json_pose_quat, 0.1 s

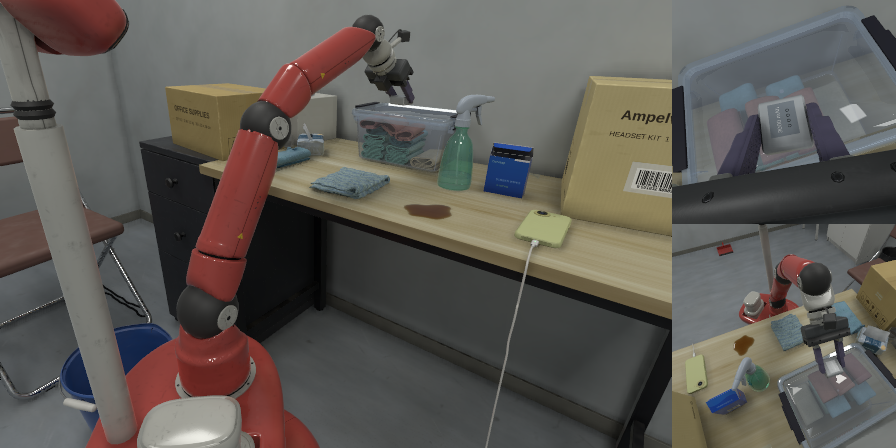R 479 -492 938, 47 -57 -67, -77 -64 0, 45. Camera -624 -144 1062, 90 -14 -41, -15 -99 2
{"arm": {"position": [0.479, -0.492, 0.938], "rotation": [0.173, 0.827, -0.390, 0.365], "gripper": 0.045}}

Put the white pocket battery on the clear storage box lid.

{"arm": {"position": [0.494, -0.508, 0.923], "rotation": [0.171, 0.828, -0.386, 0.369], "gripper": 0.036}}
